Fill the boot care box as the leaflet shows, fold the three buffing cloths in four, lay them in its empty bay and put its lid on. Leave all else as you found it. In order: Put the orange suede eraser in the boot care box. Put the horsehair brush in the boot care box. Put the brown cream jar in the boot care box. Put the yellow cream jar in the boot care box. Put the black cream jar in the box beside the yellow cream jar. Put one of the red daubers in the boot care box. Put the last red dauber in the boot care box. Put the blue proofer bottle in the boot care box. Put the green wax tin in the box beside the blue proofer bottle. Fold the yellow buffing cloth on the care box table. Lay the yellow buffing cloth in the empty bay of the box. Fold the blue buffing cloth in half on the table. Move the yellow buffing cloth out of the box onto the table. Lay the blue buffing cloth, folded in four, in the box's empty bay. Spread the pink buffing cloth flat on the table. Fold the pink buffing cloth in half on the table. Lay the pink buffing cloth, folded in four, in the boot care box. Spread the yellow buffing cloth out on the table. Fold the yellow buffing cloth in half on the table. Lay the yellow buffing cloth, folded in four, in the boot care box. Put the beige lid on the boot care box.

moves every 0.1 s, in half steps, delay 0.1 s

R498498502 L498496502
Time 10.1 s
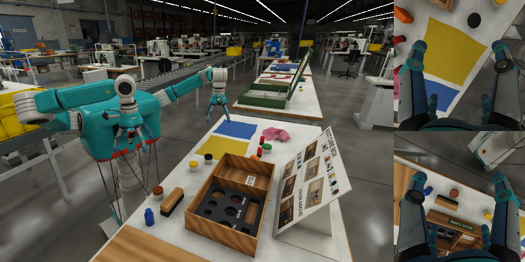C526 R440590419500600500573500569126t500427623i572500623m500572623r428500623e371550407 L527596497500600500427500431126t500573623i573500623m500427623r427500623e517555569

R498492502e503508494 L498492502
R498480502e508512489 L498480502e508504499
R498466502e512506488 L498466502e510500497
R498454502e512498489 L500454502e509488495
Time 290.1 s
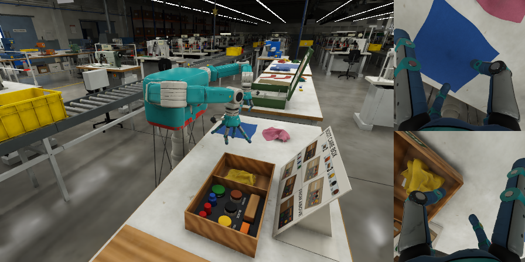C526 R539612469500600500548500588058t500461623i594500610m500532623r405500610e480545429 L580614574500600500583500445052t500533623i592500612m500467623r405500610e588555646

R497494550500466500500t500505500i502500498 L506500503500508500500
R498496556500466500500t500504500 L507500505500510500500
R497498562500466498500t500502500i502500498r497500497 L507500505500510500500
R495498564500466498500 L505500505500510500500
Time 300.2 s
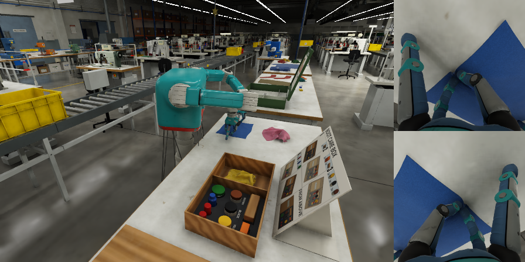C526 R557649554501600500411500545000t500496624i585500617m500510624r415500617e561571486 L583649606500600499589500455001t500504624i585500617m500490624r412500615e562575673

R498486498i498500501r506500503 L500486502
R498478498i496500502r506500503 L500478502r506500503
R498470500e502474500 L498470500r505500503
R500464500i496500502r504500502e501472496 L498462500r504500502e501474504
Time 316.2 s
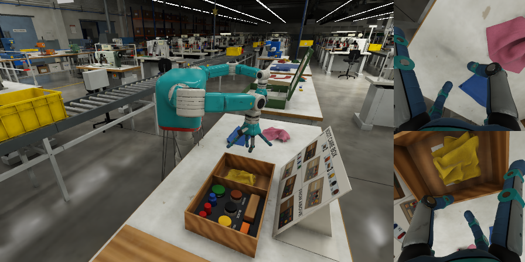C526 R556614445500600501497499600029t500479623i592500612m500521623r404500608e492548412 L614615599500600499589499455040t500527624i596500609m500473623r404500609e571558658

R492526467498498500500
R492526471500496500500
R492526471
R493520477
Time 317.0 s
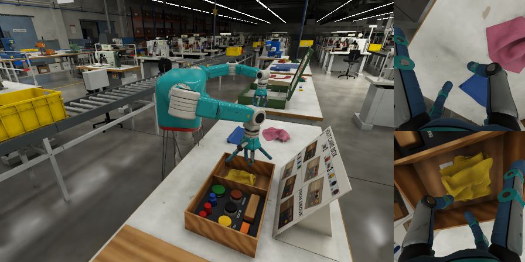C526 R554623435500600500495500600029t500479623i592500612m500521623r404500608e489549412 L614615599500600499589499455040t500527624i596500609m500473623r404500609e571558658

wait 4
R500506502500498500500
R500516502
R500526500
R500532498
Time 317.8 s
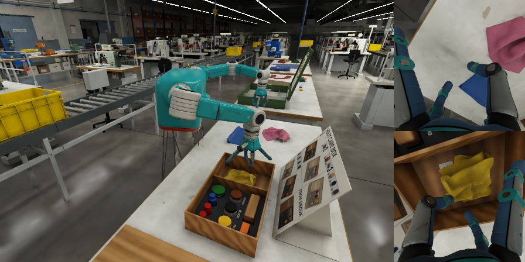C526 R554625435500600500494500600029t500479623i592500612m500521623r404500608e490550412 L614615599500600499589499455040t500527624i596500609m500473623r404500609e571558658

R500536500
R500538500e514508500
R500536500
R500532500
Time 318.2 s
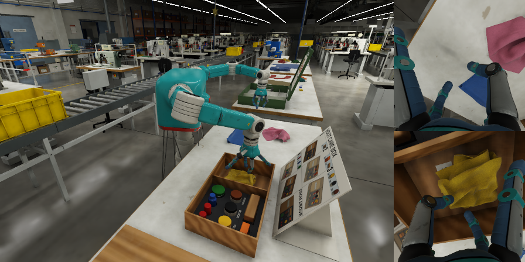C526 R554634435500600500494500600029t500479623i592500612m500521623r404500608e493553412 L614614599500600499589499455040t500527624i596500609m500473623r404500609e571558658

R498528502
R498520500
R500516500
R500516500
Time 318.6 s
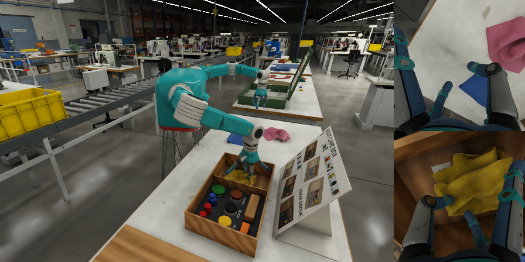C526 R555640435500600500494500600029t500479623i592500612m500521623r404500608e494555411 L614615599500600499589499455040t500527624i596500609m500473623r404500609e571558658

R498514500
R498514500
R498514502
R498512502
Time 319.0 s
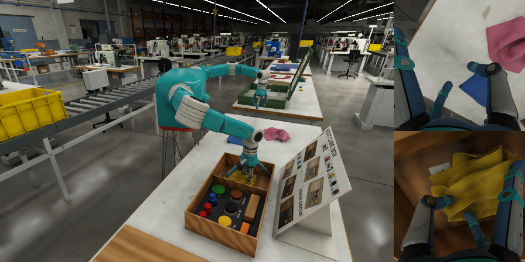C526 R555644435500600500494500600029t500479623i592500612m500521623r404500608e495556411 L614615599500600499589499455040t500527624i596500609m500473623r404500609e571558658

hold
hold
R500498500
hold
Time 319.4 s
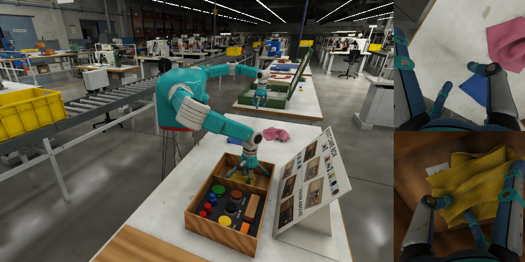C526 R555646435500600500494500600029t500479623i592500612m500521623r404500608e496557411 L614615599500600499589499455040t500527624i596500609m500473623r404500609e571558658

Rt500499500
hold
Rt500505500m500495500
hold
Rt500505500m500494500
Rt500505500m500494500
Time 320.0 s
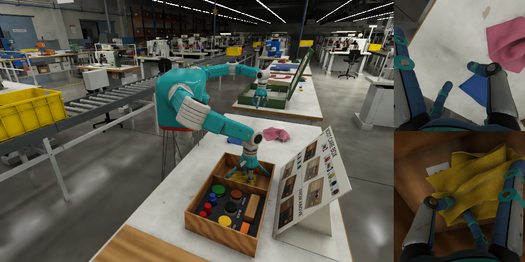C526 R555646435500600500494500600020t500483623i592500612m500517624r404500608e496557411 L614615599500600499589499455040t500527624i596500609m500473623r404500609e571558658

Rt500505500m500494500
Rt500505500m500494500
Rt500505500m500494499
Rt500505500m500493499
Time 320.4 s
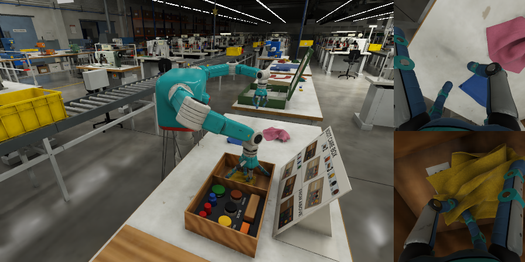C526 R555646435500600500494500600009t500489623i592500612m500511624r404500608e496557411 L614615599500600499589499455040t500527624i596500609m500473623r404500609e571558658

Rt500505500m500494499
Rt500505500m500495500
Rt500505500m500494501
Rt500506500m500493502
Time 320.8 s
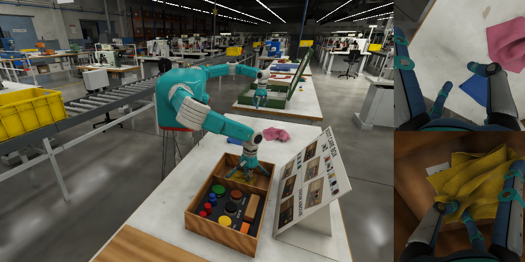C526 R555646435500600500494500600000t500493624i592500612m500507625r404500608e496557411 L614615599500600499589499455040t500527624i596500609m500473623r404500609e571558658

Rt500507499m500491500
Rt500506497m500491497
Rt500511494i502500498m500484493r502500501
Rt500513493i499500501m500481491r505500504
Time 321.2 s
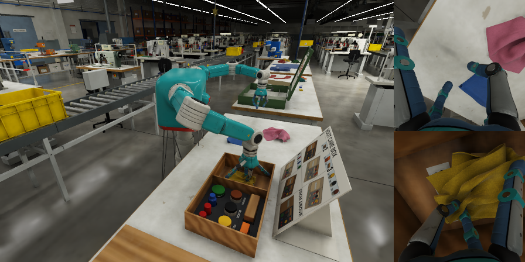C526 R555645435500600500494500600000t500493626i592500612m500506628r404500609e496557411 L614615599500600499589499455040t500527624i596500609m500473623r404500609e571558658

Rt500513493i496500503r505500504
Ri496500503r505500504
Ri496500503r505500504
Ri495500503r505500504
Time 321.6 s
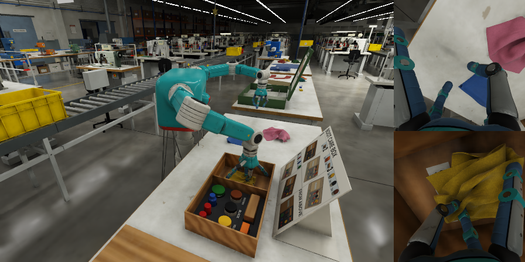C526 R555645435500600500494500600000t500493626i588500615m500505627r410500614e496557411 L614615599500600499589499455040t500527624i596500609m500473623r404500609e571558658

Rr506500504
R498496500i497500502r506500504
R498490500i496500502r506500504
R496482499i495500503r506500503
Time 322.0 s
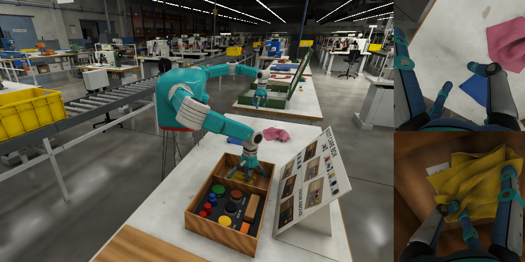C526 R554645435500600500494500600000t500493626i584500618m500505627r416500618e496557411 L614615599500600499589499455040t500527624i596500609m500473623r404500609e571558658

R496474499i497500502r504500502
R496466501i497500502
R494458501i498500501r503500501
R494456499i500500499
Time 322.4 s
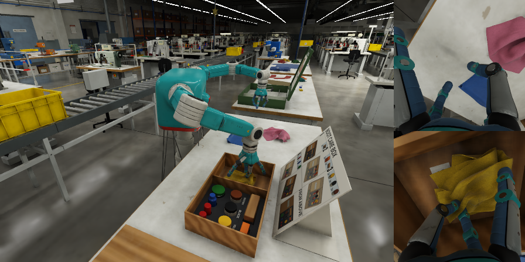C526 R554640435500600500494500600000t500493626i580500620m500505627r421500620e494555411 L614615599500600499589499455040t500527624i596500609m500473623r404500609e571558658

R494454499i500500499r503500501
R494452499i499500500r502500501
R494454499i496500502
R494454499
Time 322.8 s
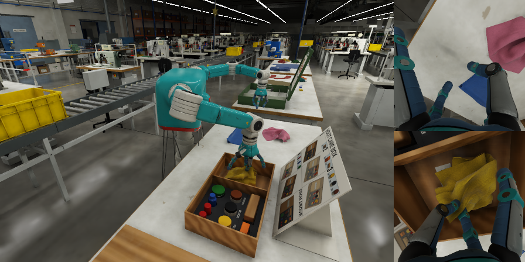C526 R553629435500600500494500600000t500493626i578500621m500505627r424500622e489550412 L614615599500600499589499455040t500527624i596500609m500473623r404500609e571558658

R494454501
R494450501
R494446499
R494440499
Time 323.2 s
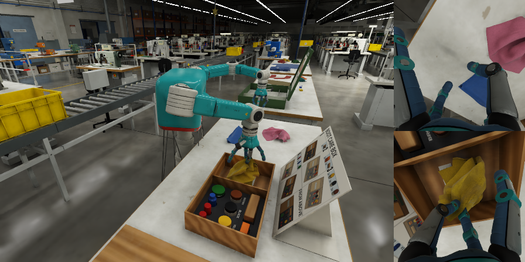C526 R552618435500600500494500600000t500493626i575500622m500505627r424500622e486546412 L614615599500600499589499455040t500527624i596500609m500473623r404500609e571558658

R496436501
R496432501
R494432499
R494432499
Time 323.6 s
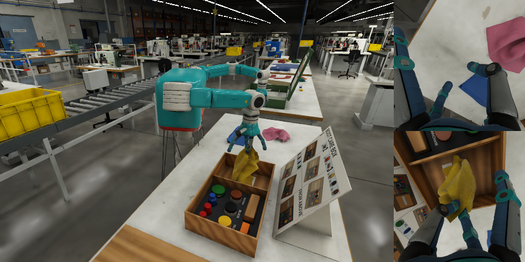C526 R551605435500600500494500600000t500493626i575500622m500505627r424500622e483543413 L614615599500600499589499455040t500527624i596500609m500473623r404500609e571558658

R494430501
R494432501
R494432501
R494432499
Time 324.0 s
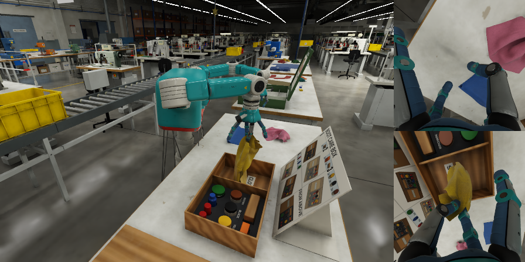C526 R550592435500600500494500600000t500493626i575500622m500505627r424500622e481541414 L614615599500600499589499455040t500527624i596500609m500473623r404500609e571558658

R494430499
R496432501
R496432501
R495436507
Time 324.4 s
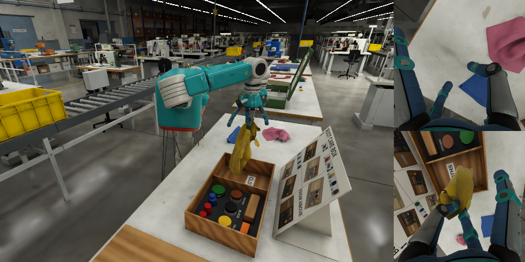C526 R550577435500600500494500600000t500493626i575500622m500505627r424500622e482540414 L614615599500600499589499455040t500527624i596500609m500473623r404500609e571558658

R497440520
R501454535
R509474552e536492505
R512492562
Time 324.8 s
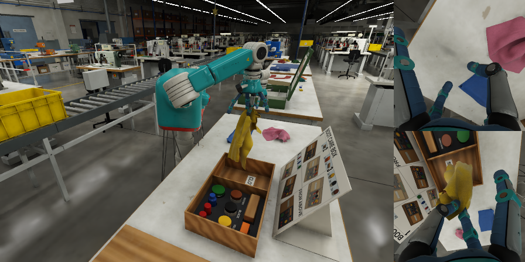C526 R550566442500600500494500600000t500493626i575500622m500505627r424500622e489538415 L614615599500600499589499455040t500527624i596500609m500473623r404500609e571558658

R511496566
R509498566
R511498566
R511498566
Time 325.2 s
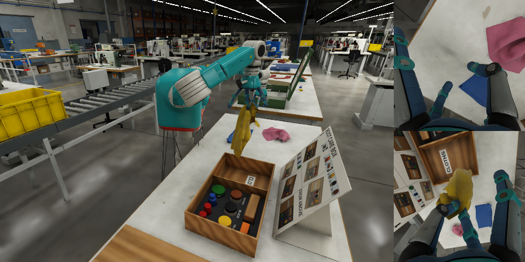C526 R553566457500600500494500600000t500493626i575500622m500505627r424500622e499538417 L614615599500600499589499455040t500527624i596500609m500473623r404500609e571558658

R511498566
R509498564
R509500564
R509504564
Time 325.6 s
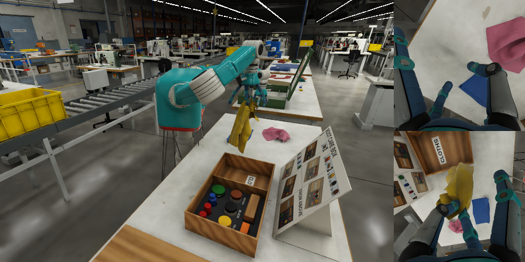C526 R556566471500600500494500600000t500493626i575500622m500505627r424500622e510537420 L614615599500600499589499455040t500527624i596500609m500473623r404500609e571558658

R509510564
R510516560e545496524
R509520554e539496524
R508518547
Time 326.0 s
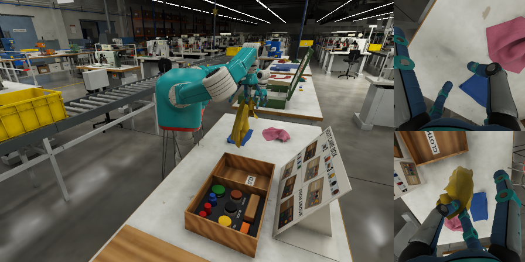C526 R558569482500600500494500600000t500493626i575500622m500505627r424500622e519536425 L614615599500600499589499455040t500527624i596500609m500473623r404500609e571558658

R506518543
R505514537
R502512529
R501508520
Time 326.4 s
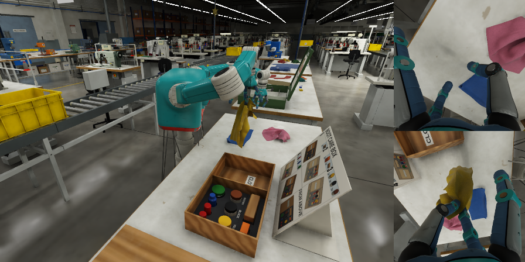C526 R560573491500600500494500600000t500493626i575500622m500505627r424500622e526537429 L614615599500600499589499455040t500527624i596500609m500473623r404500609e571558658

R500504514
R499502510
hold
hold
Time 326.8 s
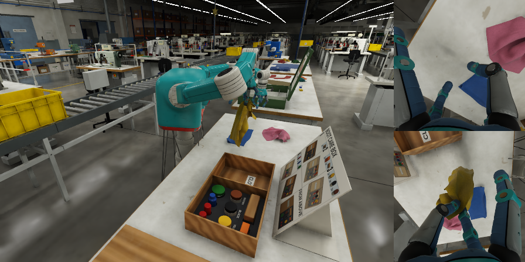C526 R560575494500600500494500600000t500493626i575500622m500505627r424500622e529537431 L614615599500600499589499455040t500527624i596500609m500473623r404500609e571558658

hold
hold
hold
hold
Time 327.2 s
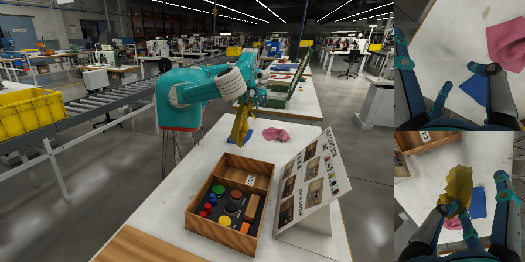C526 R560575494500600500494500600000t500493626i575500622m500505627r424500622e529537431 L614615599500600499589499455040t500527624i596500609m500473623r404500609e571558658

hold
hold
hold
hold
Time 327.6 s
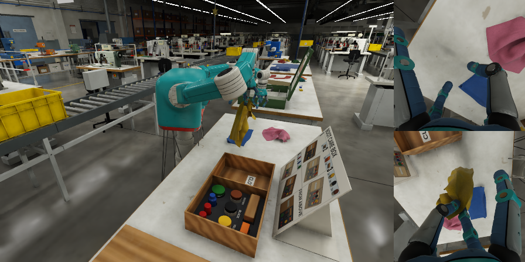C526 R560575494500600500494500600000t500493626i575500622m500505627r424500622e529537431 L614615599500600499589499455040t500527624i596500609m500473623r404500609e571558658

hold
hold
hold
hold
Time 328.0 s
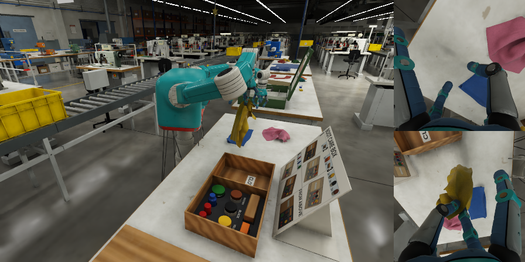C526 R560575494500600500494500600000t500493626i575500622m500505627r424500622e529537431 L614615599500600499589499455040t500527624i596500609m500473623r404500609e571558658

hold
hold
hold
hold
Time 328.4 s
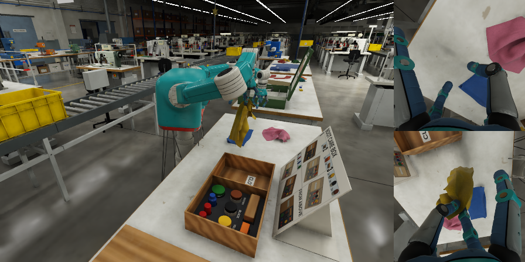C526 R560575494500600500494500600000t500493626i575500622m500505627r424500622e529537431 L614615599500600499589499455040t500527624i596500609m500473623r404500609e571558658

hold
hold
hold
hold
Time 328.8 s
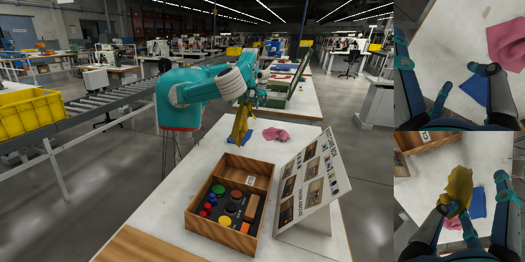C526 R560575494500600500494500600000t500493626i575500622m500505627r424500622e529537431 L614615599500600499589499455040t500527624i596500609m500473623r404500609e571558658

hold
hold
hold
hold
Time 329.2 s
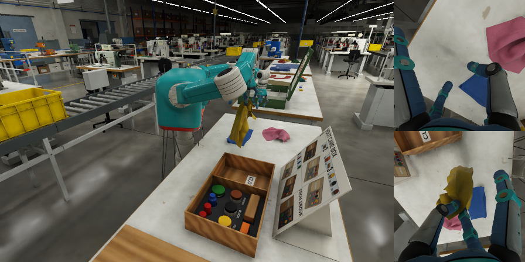C526 R560575494500600500494500600000t500493626i575500622m500505627r424500622e529537431 L614615599500600499589499455040t500527624i596500609m500473623r404500609e571558658

hold
hold
hold
hold
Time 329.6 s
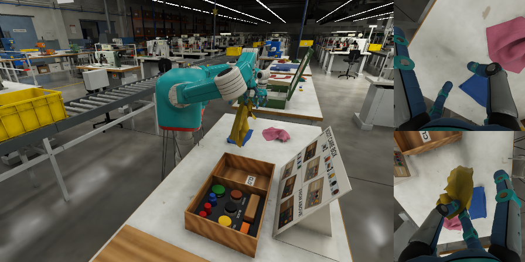C526 R560575494500600500494500600000t500493626i575500622m500505627r424500622e529537431 L614615599500600499589499455040t500527624i596500609m500473623r404500609e571558658

hold
hold
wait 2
R504498499
R511500495
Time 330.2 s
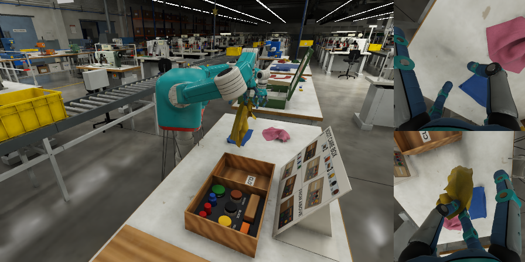C526 R560575494500600500494500600000t500493626i575500622m500505627r424500622e529537431 L614615599500600499589499455040t500527624i596500609m500473623r404500609e571558658

R517502492
R523504491
R530506488
R536508485
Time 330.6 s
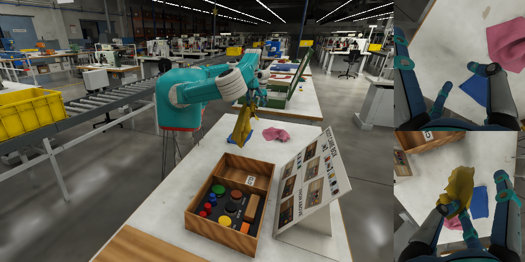C526 R564576492500600500494500600000t500493626i575500622m500505627r424500622e530538431 L614615599500600499589499455040t500527624i596500609m500473623r404500609e571558658

R543510482
R547512480
R553512479
R558512478
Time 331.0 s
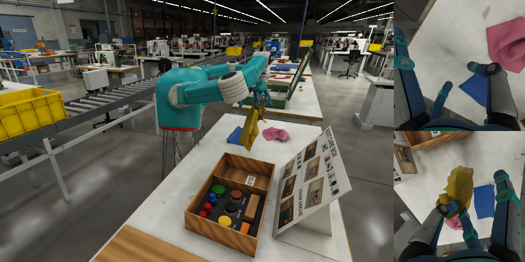C526 R575579488500600500494500600000t500493626i575500622m500505627r424500622e533542433 L614615599500600499589499455040t500527624i596500609m500473623r404500609e571558658

R558514478e515510510
R556514477e514506512
R556512477
R555514479
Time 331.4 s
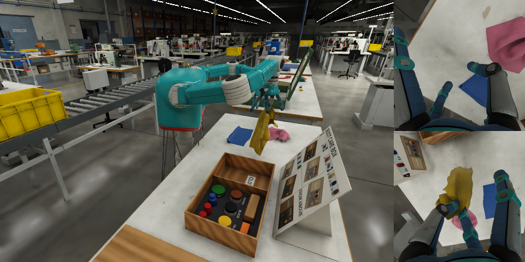C526 R587582483500600500494500600000t500493626i575500622m500505627r424500622e536544435 L614615599500600499589499455040t500527624i596500609m500473623r404500609e571558658

R549516481
R539520483
R519528491
R502536498
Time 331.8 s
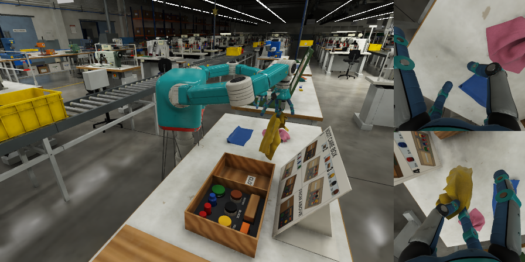C526 R598587479500600500494500600000t500493626i575500622m500505627r424500622e540548438 L614615599500600499589499455040t500527624i596500609m500473623r404500609e571558658

R489538505
R483536508
R477534509
R470534510
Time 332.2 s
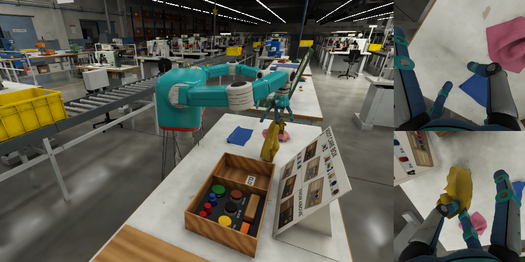C526 R596596480500600499494501600000t500493626i575500622m500505627r424500622e539552436 L614615599500600499589499455040t500527624i596500609m500473623r404500609e571558658

R468532512
R466532513
R466530513e489506488
R466530513
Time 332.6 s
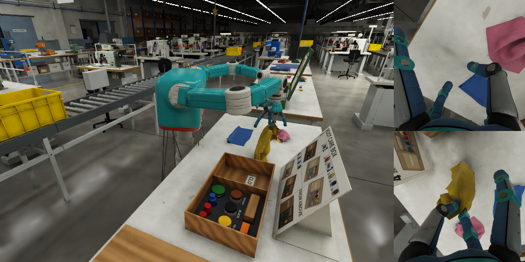C526 R589604482500600499494501600000t500493626i575500622m500505627r424500622e537554433 L614615599500600499589499455040t500527624i596500609m500473623r404500609e571558658

R468530514
R468532514
R466532513
R466532513
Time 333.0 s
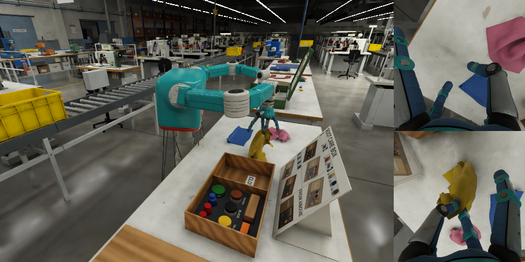C526 R583611485500600500494500600000t500493626i575500622m500505627r424500622e535557431 L614615599500600499589499455040t500527624i596500609m500473623r404500609e571558658

R468530514
R466532513
R466530513
R468530514
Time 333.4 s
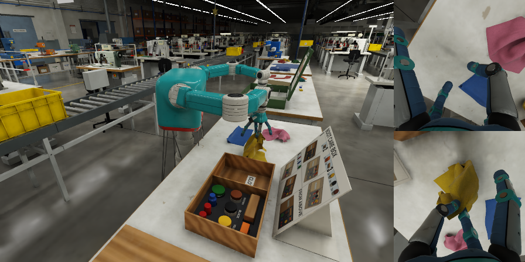C526 R575619488500600500494500600000t500493626i575500622m500505627r424500622e534560429 L614615599500600499589499455040t500527624i596500609m500473623r404500609e571558658

R468530512
R468530514
R468528514
R468528512
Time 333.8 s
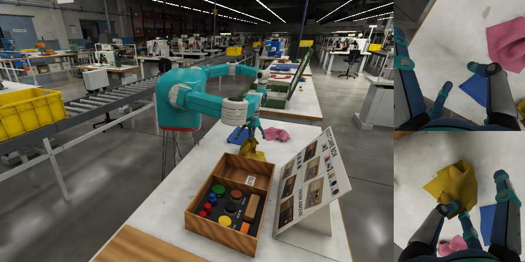C526 R569626491500600500494500600000t500493626i575500622m500505627r424500622e534564429 L614615599500600499589499455040t500527624i596500609m500473623r404500609e571558658

R468528512
R470528514
R470528512
R470526512
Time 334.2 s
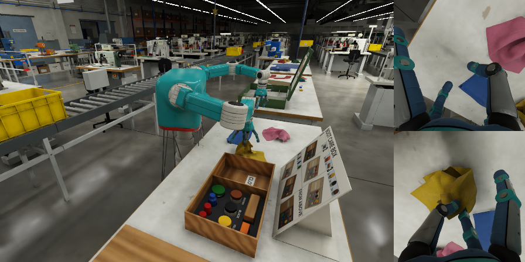C526 R562633494500600500494500600000t500493626i575500622m500505627r424500622e534568429 L614615599500600499589499455040t500527624i596500609m500473623r404500609e571558658

R468526512
R470526512
R476522511
R481516509
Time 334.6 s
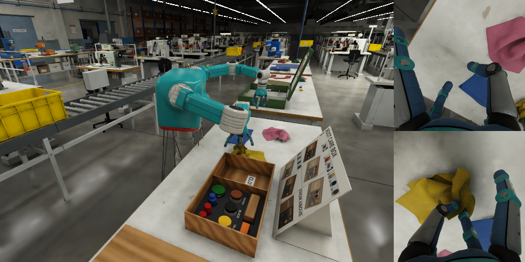C526 R556639496500600500494500600000t500493626i575500622m500505627r424500622e534572429 L614615599500600499589499455040t500527624i596500609m500473623r404500609e571558658

R485510506
R490508503
hold
hold
